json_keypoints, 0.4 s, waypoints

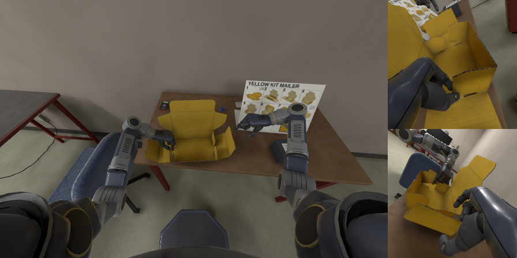R 495 -243 142, -3 46 -89, 9 88 46, 41, tips 17 10 118, 14 88 122, 6 44 74, -10 40 66, -21 39 60. L 462 121 43, -15 -23 -96, -20 96 -20, 0, tips 15 -40 124, 17 -51 125, 7 -46 63, -10 -44 56, -22 -42 51. Base. Head 0 52. Camera 109 -1 665, 62 0 -78, 0 -100 0
{"right": {"points": [498.7, -298.2, 248.5, 492.6, -269.5, 128.2, 498.3, -215.6, 156.3], "thumb": [16.9, 10.0, 118.2], "index": [13.9, 88.4, 121.6], "middle": [6.1, 43.7, 74.4], "ring": [-9.7, 40.2, 66.1], "little": [-21.5, 39.1, 59.7]}, "left": {"points": [480.4, 148.4, 158.3, 460.1, 130.4, 41.0, 464.1, 111.2, 45.0], "thumb": [14.6, -39.7, 124.0], "index": [16.8, -50.6, 125.4], "middle": [6.5, -45.5, 62.6], "ring": [-10.0, -43.5, 55.7], "little": [-22.0, -41.6, 50.6]}, "base": [0.0, 0.0, 0.000], "head": [-0.001, 0.899]}

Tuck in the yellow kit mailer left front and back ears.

{"right": {"points": [498.4, -298.0, 248.6, 490.9, -282.2, 121.6, 499.3, -202.5, 163.1], "thumb": [14.8, -10.6, 123.7], "index": [14.9, 104.4, 123.6], "middle": [6.1, 43.7, 75.1], "ring": [-9.8, 40.0, 66.5], "little": [-20.4, 39.2, 59.6]}, "left": {"points": [480.7, 148.6, 157.3, 459.9, 130.3, 40.1, 463.9, 111.1, 44.1], "thumb": [21.1, -73.6, 106.0], "index": [23.7, -17.2, 105.9], "middle": [6.6, -45.5, 62.6], "ring": [-10.1, -43.7, 55.5], "little": [-21.6, -41.6, 50.6]}, "base": [-0.1, 0.0, 0.000]}
